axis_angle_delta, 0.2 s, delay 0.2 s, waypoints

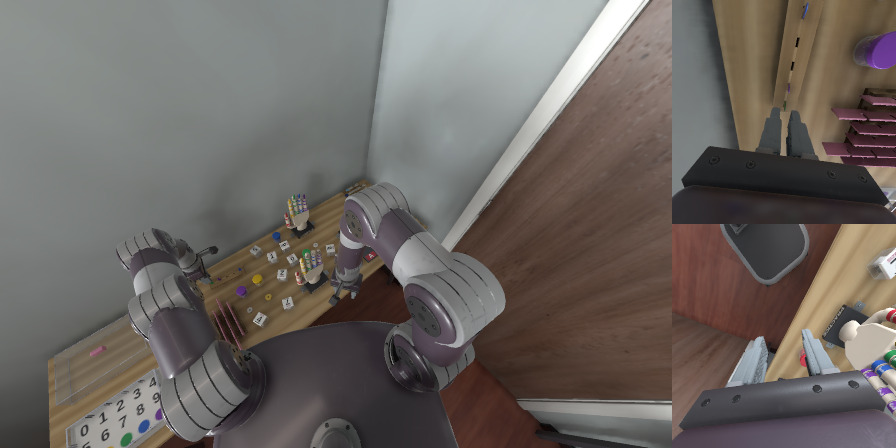R 305 -88 162, 0 0 -100, 42 91 0, 49. L 476 458 71, 0 1 -100, -92 -38 0, 14. Base. Camera 17 -9 940, 60 -9 -79, -15 -99 0

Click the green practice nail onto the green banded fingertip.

right position: 0.0 0.0 0.0; rotation: -0.83 -0.22 0.52 0.2
left position: 0.0 0.1 -1.7
base: 0.0 0.0 0.0
